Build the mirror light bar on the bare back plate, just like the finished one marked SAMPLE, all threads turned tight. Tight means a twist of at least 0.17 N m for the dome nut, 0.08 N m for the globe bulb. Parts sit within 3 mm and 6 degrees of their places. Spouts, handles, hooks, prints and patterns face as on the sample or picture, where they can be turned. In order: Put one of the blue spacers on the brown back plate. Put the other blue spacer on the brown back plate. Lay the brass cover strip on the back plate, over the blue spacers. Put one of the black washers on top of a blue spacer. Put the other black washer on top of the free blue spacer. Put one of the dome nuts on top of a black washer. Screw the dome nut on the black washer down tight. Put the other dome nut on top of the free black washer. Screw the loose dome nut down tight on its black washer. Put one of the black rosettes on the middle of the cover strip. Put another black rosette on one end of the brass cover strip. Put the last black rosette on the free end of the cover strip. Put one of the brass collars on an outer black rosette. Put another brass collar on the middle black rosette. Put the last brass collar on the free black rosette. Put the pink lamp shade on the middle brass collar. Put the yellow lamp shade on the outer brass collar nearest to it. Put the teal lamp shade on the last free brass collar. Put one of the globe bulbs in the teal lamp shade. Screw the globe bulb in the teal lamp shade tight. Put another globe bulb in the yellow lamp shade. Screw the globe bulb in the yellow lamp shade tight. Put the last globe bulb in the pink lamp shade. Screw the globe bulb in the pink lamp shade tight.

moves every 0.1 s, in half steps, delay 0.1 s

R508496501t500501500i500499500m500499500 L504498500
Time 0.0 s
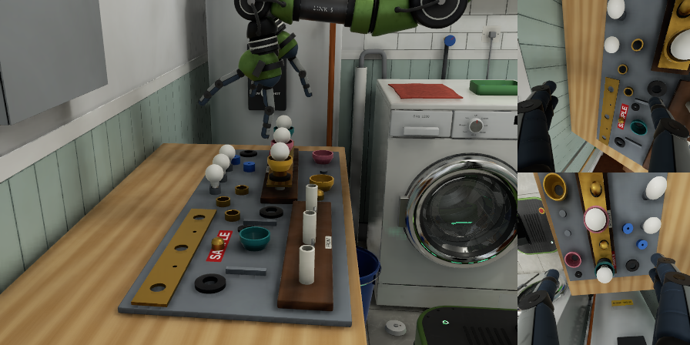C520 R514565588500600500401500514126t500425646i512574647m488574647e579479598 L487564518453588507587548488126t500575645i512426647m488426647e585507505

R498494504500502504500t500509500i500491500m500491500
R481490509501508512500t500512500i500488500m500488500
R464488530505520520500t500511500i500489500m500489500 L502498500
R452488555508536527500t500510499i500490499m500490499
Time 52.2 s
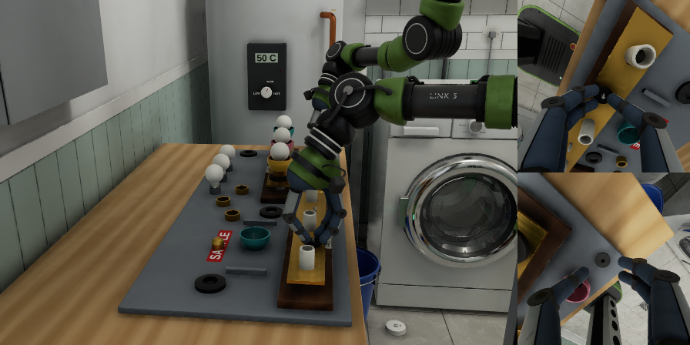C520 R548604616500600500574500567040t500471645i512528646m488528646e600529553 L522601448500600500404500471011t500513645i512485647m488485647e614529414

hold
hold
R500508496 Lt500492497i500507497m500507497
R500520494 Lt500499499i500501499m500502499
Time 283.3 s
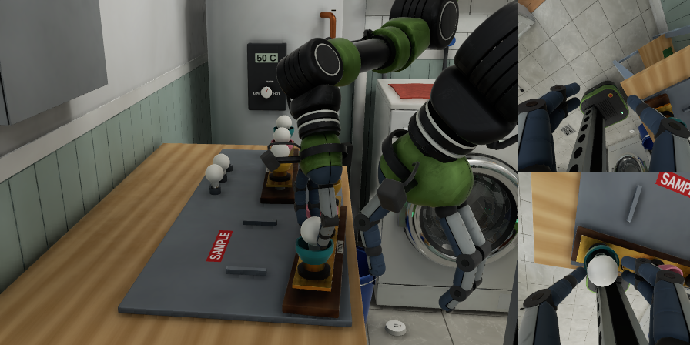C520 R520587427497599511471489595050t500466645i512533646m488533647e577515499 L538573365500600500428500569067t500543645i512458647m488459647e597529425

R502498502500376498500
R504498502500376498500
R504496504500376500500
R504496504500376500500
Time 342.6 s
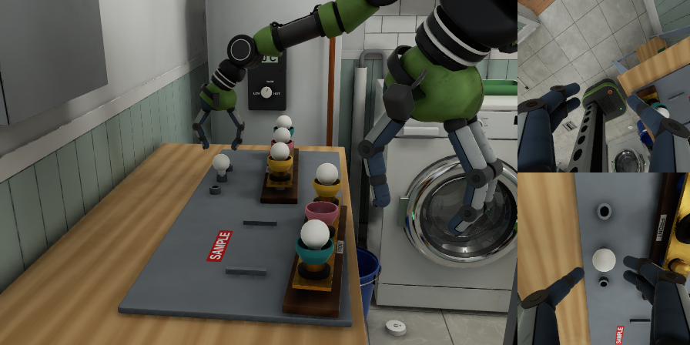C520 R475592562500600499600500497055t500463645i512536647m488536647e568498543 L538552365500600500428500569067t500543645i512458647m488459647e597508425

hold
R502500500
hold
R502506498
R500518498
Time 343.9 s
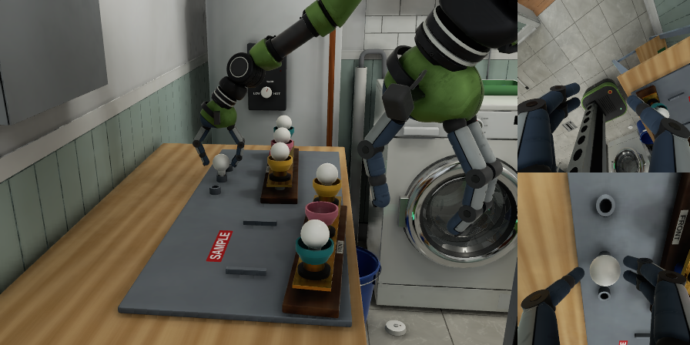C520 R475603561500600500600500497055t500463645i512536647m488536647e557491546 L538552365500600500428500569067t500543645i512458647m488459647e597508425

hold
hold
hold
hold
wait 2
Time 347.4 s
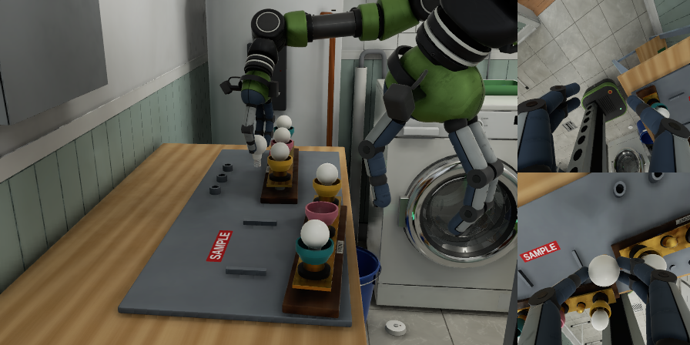C520 R500579514499600501532499595036t500472645i512526647m488525647e590506533 L538552365500600500428500569067t500543645i512458647m488459647e597508425

R553490399498420500500
R553490397498420500500
R553488397498418500500
R553488397498418498500
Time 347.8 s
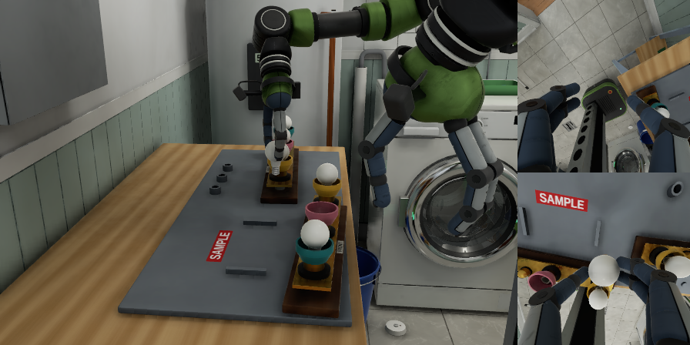C520 R509577496499600501482499598036t500472645i512526647m488525647e590506530 L538552365500600500428500569067t500543645i512458647m488459647e597508425

R555488397498420498500
R555488399500420498500
R555488399500420500500
R552492405500424500500
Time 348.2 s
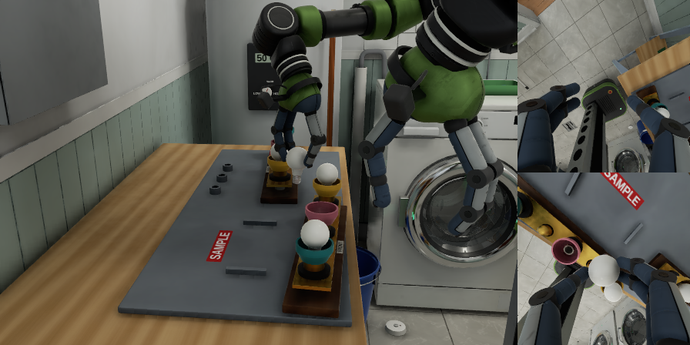C520 R519575477499600501436499577036t500472645i512526647m488525647e587505524 L538552365500600500428500569067t500543645i512458647m488459647e597508425

R548500413498432498500
R537512432498446498500
R525524458498466498500
R513524481500482500500
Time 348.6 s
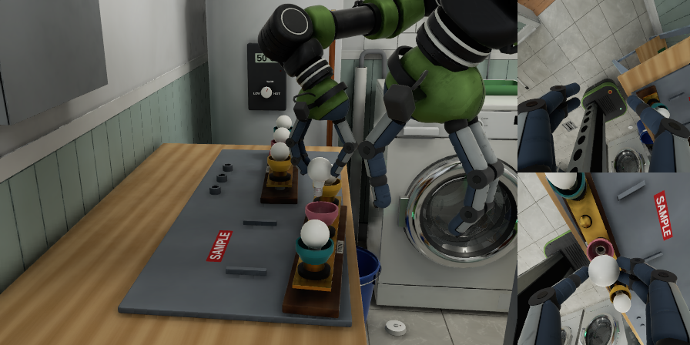C520 R527576462500600500411499545036t500472645i512526647m488525647e583503516 L538552365500600500428500569067t500543645i512458647m488459647e597508425

R506514494
hold
R502500502
hold
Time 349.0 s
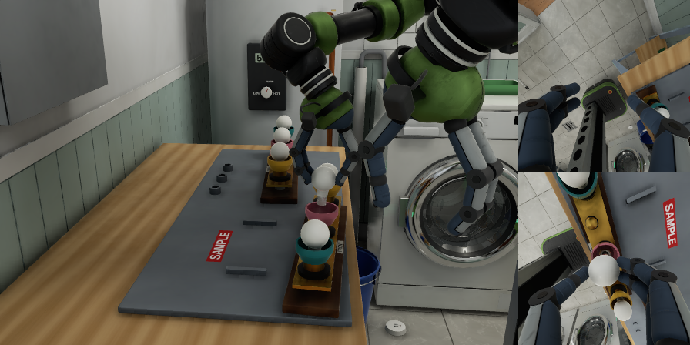C520 R527578460500600501409499541036t500472645i512526647m488525647e582502514 L538552365500600500428500569067t500543645i512458647m488459647e597508425

hold
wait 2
R502500504
hold
hold
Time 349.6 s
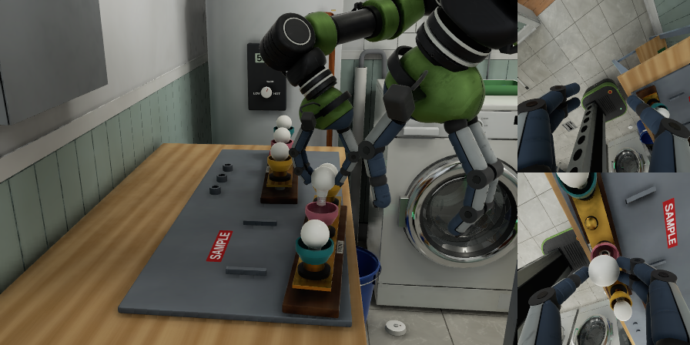C520 R527579460500600501409499541036t500472645i512526647m488525647e581502514 L538552365500600500428500569067t500543645i512458647m488459647e597508425

hold
R502502504496500498500
R502508506494500494500
R502518506
R502526504
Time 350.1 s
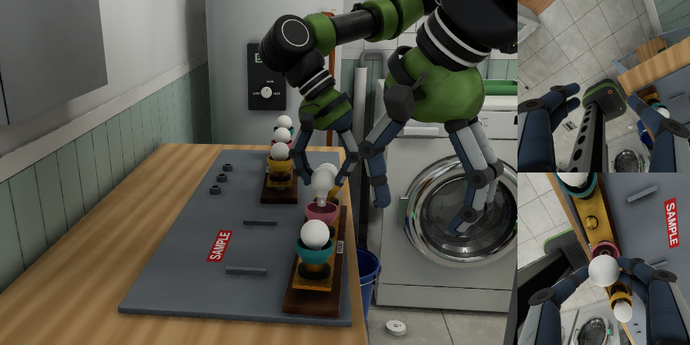C520 R527579461501600499409502541036t500472645i512526647m488525647e581502514 L538552365500600500428500569067t500543645i512458647m488459647e597508425

R502528502
R500524502
R502522502
R502520502
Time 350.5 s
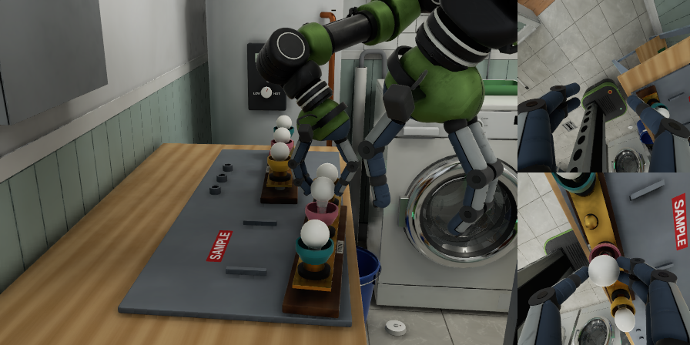C520 R527584461503600498409503541036t500472645i512526647m488525647e579501513 L538552365500600500428500569067t500543645i512458647m488459647e597508425

hold
hold
hold
R502500500500526500500
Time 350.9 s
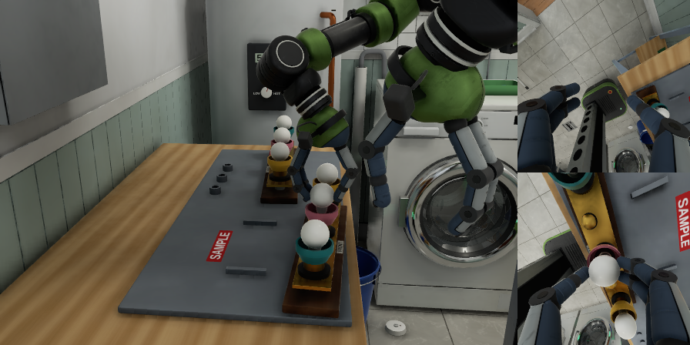C520 R527587461503600498409503541036t500473645i512526647m488525647e578500512 L538552365500600500428500569067t500543645i512458647m488459647e597508425

R502502500500554500500
R502502500500582502500
R502500500500600502500
R502500500500610502500
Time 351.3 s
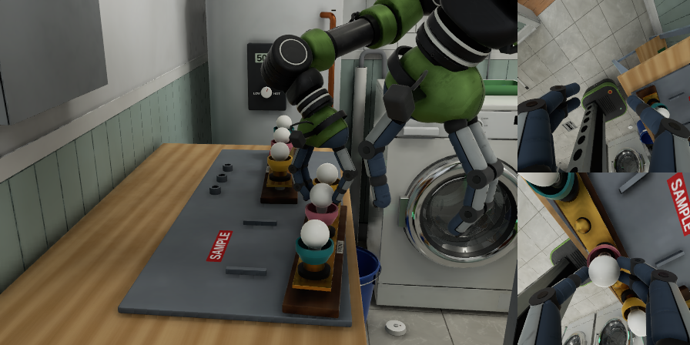C520 R527587461502600498423503564036t500473645i512526647m488525647e582502516 L538552365500600500428500569067t500543645i512458647m488459647e597508425

R502500500498612500500
R500502500498614500500
R500502500500614502500
R500500502500614502500
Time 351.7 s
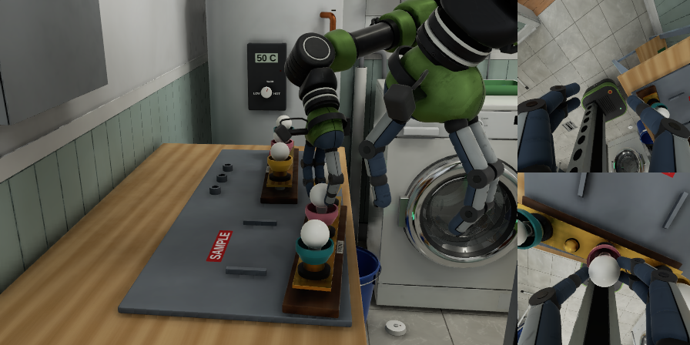C520 R527587461501600497481503598036t500473645i512526647m488525647e594506523 L538552365500600500428500569067t500543645i512458647m488459647e597508425

R502500502500612502500
R500500502500604502500
R500500502500588502500
R500500500498558502500
